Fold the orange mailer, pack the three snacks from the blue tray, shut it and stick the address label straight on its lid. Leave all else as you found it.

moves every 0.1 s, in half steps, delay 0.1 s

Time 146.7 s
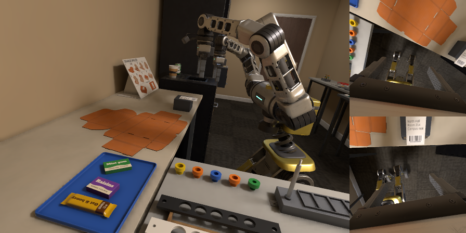C520 R565548554500600500504500600110e620512597 L530533480500600500504500600110e572492423

hold
R500496500 L500496500
R500484500e500484500 L500484500e500484500
R500470500e500468500 L500470500e500468500
R500458500e500458500 L500456500e500458500
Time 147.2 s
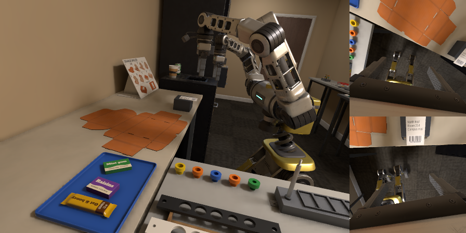C520 R565544554500600500504500600110e620508597 L530529480500600500504500600110e572489423

R500448500e499454497 L500448500e501458503
R500448500e499454497 L500448500e501458503
R500454500e501456498 L500456500e500458500
R500460500e500458500 L500460500e500458500
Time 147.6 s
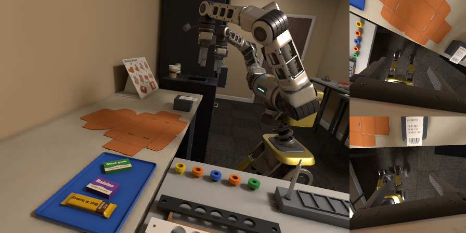C520 R565533554500600500504500600110e620499596 L530518480500600500504500600110e572480424

R500462500e500460500 L500462500e500458500
R500460500e500460500 L500460500e500458500
R500458500e500458500 L500458500e500458500
R500458500e500458500 L500458500e500458500
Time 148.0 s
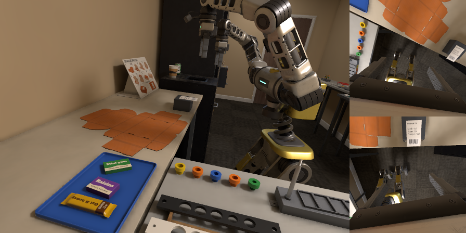C520 R565525554500600500504500600110e620490596 L530510480500600500504500600110e572471424

R500462500e500460500 L500460500e500458500
R500468500e499462502 L500468500e499460497
R500480500e500472504 L500480500e499468495
hold
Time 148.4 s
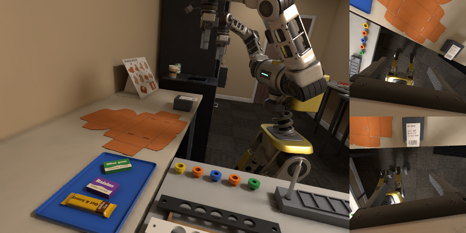C520 R565518554500600500504500600110e620482597 L530503480500600500504500600110e572463423

hold
hold
hold
hold
B500500503
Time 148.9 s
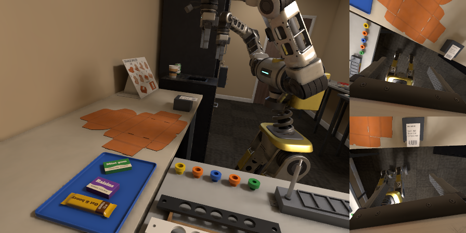C520 R565518554500600500504500600110e620482597 L530503480500600500504500600110e572463423

B500500514
B500500529
L499500497 B500500545
R498500496 B500500558
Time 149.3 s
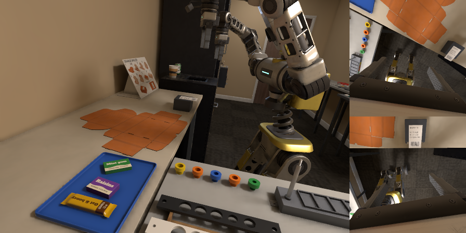C520 R561518550500600500499500600110e611482596 L531503475500600500498500600110e577463419

L499500497 B500500566
B500500570
B500500570
B500500565
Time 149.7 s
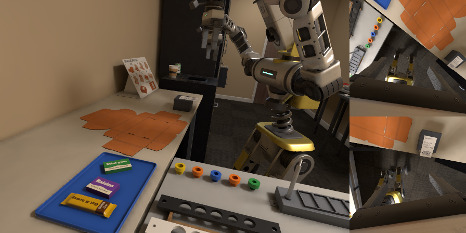C520 R549518537500600500482500598110e593482591 L533503457500600500481500598110e586463411

B500500556
B500500543
B500500528
R501500503 B501500512
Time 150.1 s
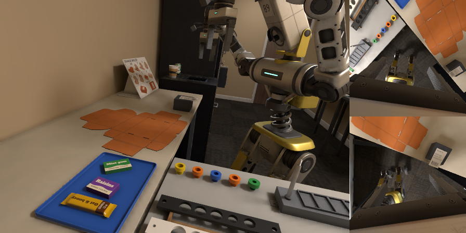C520 R540518522500600500466500594110e575482583 L538503441500600500465500594110e598463404

L498500503 B507500502
R501500503 L498500503 B520500499
B535500499
B547500500
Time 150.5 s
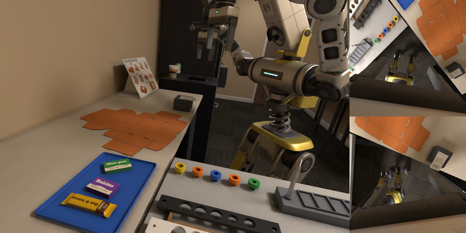C520 R536518519499600500464500593110e566482579 L534503438499600500463500593110e592463401

B556500500
B561500500
B562500500
B559500500
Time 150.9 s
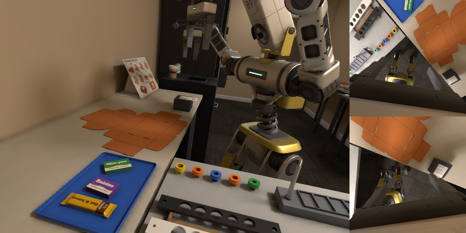C520 R513518510500600500464500593110e543482570 L511503429500600500463500593110e569463392

B552500500
B542500499
B530500500
R503498502 B515500500
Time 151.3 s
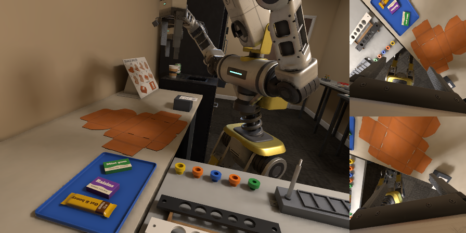C520 R493518502500600500464500593110e525482563 L491503421500600500463500593110e551463385

B504500497
B499500488
B499500476
B500500464
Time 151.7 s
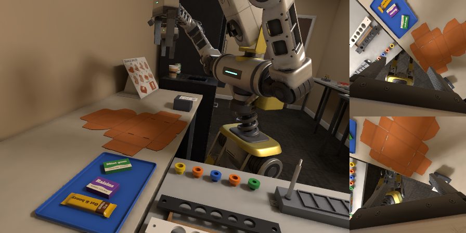C520 R492518504500600500466500594110e528482565 L489503422500600500465500594110e548463386

B500500453
R501500503 B500500443
L501498503 B500500434
B501500428
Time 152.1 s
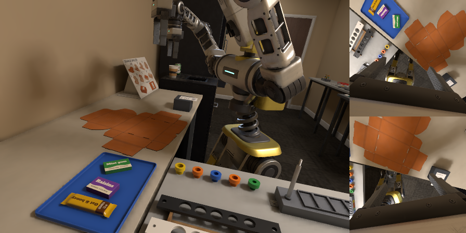C520 R500518517500600500480500598110e546482573 L484503436500600500479500598110e537463393

B501500424
B500500422
B500500421
L502500501 B500500422
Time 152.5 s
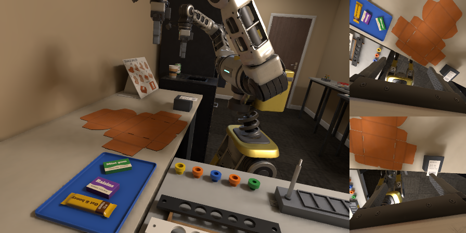C520 R515518534500600500502500600110e572482578 L481503459500600500502500600110e523463405

B500500425
R500500500 B500500430
B500500437
B500500445
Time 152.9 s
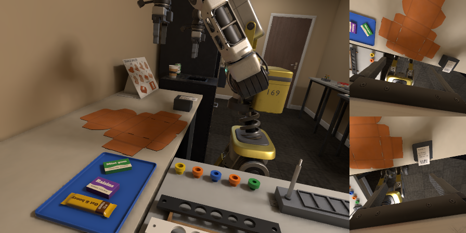C520 R533518547500600500524500597110e597483578 L484503481500600500524500597110e513463419

L499500497 B500500455
B500500467
R498500499 B500500479
B500500490
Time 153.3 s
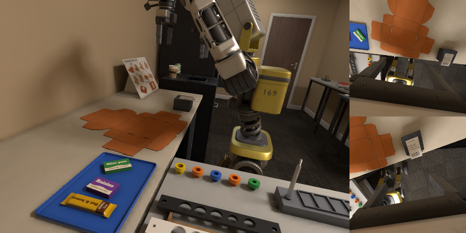C520 R544518552500600500536500593110e610482575 L488503493500600500535500594110e509463426

R497500498 L499500497
hold
L498500499
hold
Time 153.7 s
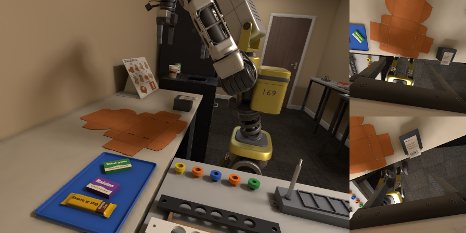C520 R544518552500600500537500593110e610482575 L488503494500600500536500593110e509463426

hold
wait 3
R501502503499502502500
R502504508497506501500
R503508511496508502500e511512504
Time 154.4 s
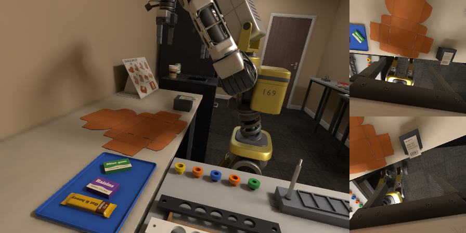C520 R544518553499600500538501593110e611483576 L488503494500600500536500593110e509463426

R502510515495510504500e517514503
R504512516494512506500e520520505
R505516519492514505500e521526508
R504520521491516507500e520530510
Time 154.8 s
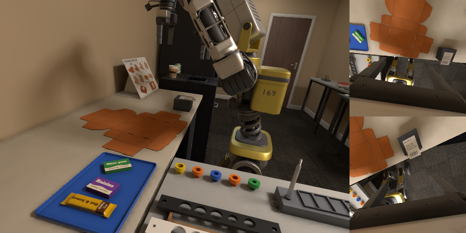C520 R545521556496600496545506589110e614487577 L488503494500600500536500593110e509463426

R503524523489516507500e519536511
R502528520487518506500e521540512
R500534519485518505500e518544513
R496538514485516505500e517550515
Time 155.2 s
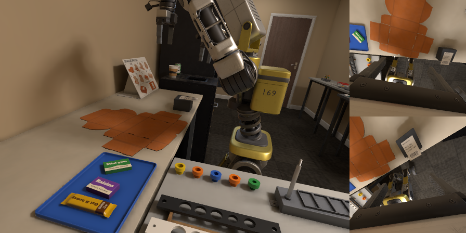C520 R546526560490599488555516582110e619496579 L488503494500600500536500593110e509463426

R494542510484514507500e510556515
R488544504482514506500e507558516
R482546499481512505500e497558517
R477548491482510503500e490560517
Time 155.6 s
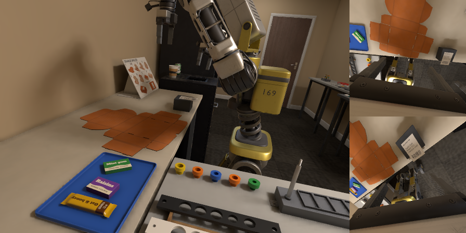C520 R544535562484596477563528573110e620508583 L488503494500600500536500593110e509463426

R472550481482508503500e480562518
R468550471483504501500e474560517
R463548464485500502500e465554516
R461546456486496501500e456552515 Le501500498
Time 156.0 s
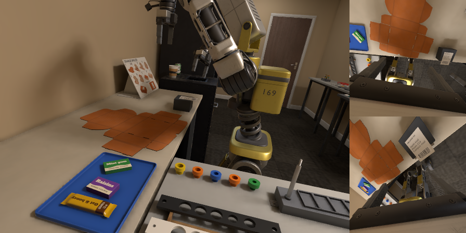C520 R537546558481592465565539566110e614521586 L488503494500600500536500593110e509463426

R458542446488494500500e449544516
R457538439491492499500e439536512
R459536436495490497500e431528510
R463534433498486496500e432518508
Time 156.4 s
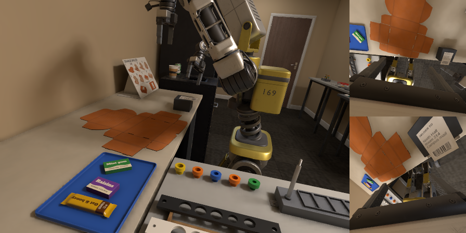C520 R529554546484589457562543565110e601529589 L488503494500600500536500593110e509463426

R467530431499486497500e428508503
R473530432505486496500e429500502
R478528435509484496500e428492499
R482526440511484497500e430482495
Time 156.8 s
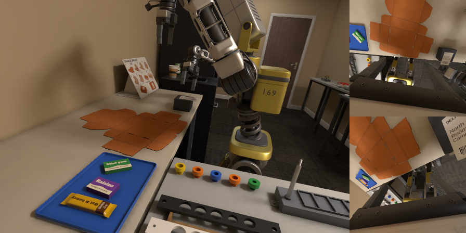C520 R522561532491590457556540573110e586529589 L488503494500600500536500593110e509462426

R488526446514484497500e431474491
R492528455516486496500e436470490 Le500504500
R494526464518488497500e442464488 Le502506501
R499526474520488498500e450464486
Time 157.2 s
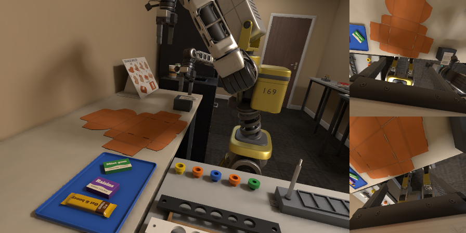C520 R519567521498594467548530582110e572523587 L488503494500600500536500593110e509463426

R500524481522488499500e452456483
R503524488522490499500e458454481
R502522497522494499500e463456480
R502520501519494500500e471462482
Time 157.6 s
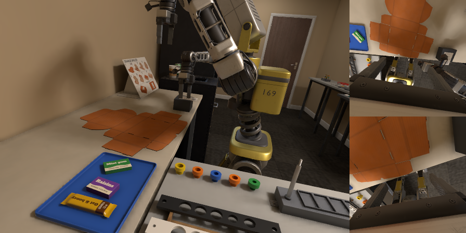C520 R519572518501598482542516589110e562514584 L488503494500600500536500593110e509463426

R501516505519494500500e474464482
R501514510518496501500e480466483
R500512512516498500500e483470485
R503510511512498500500e488474486
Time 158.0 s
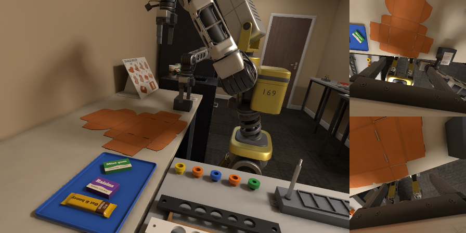C520 R519576519501600496539504592110e558507580 L488503494500600500536500593110e509463426

R501506510512498500500e490478489
R500504507509498501500e494484494
R500502504
hold
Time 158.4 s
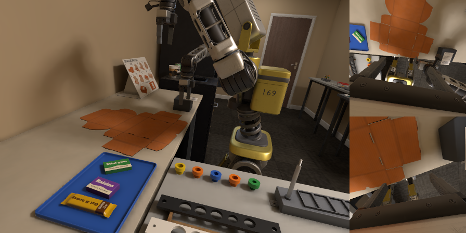C520 R520577521501600503538497593110e556503578 L488503494500600500536500593110e509463426

hold
R499528502502500501460 L498532476500500500489
R501556503503500499460 L495566450500500500475
R500576500501500498460e479534497 L491592429
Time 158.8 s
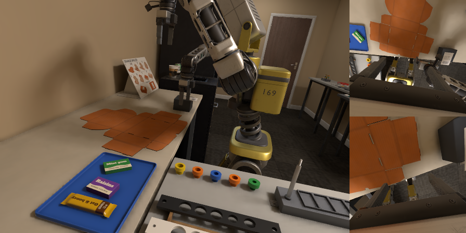C520 R520581521501600503538496593075e554506578 L488507491500600500536500593110e506463420

R500580500500500500460e478534494 L492602425499500502460e480512420
R502576501500500500460 L494606421497502501500e483518424
R502562501500500500460 L495606420497502501460e482524429
R500534500 L493608419498500499481e475536429
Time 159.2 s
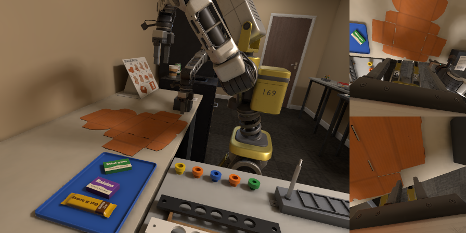C520 R520597521502600504538496593030e550514577 L486529475499600499537501593065e502467403

R498510499 L492608420498500499476e466550428
L492608420e460566427
R500500500 L492608420497502501485e461580425
L495608420e468594422
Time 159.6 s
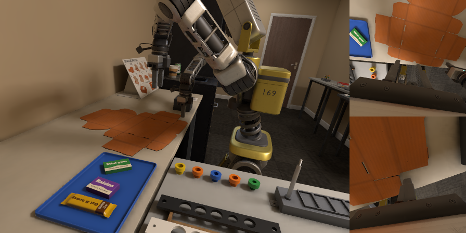C520 R520600521502600504538496593000e550514577 L484552458499600499537502593028e494481388

L494606421499500502485e478600421
L492606420499500502500e490604424
L492606420497502501489e503600429
L493606423e515598432
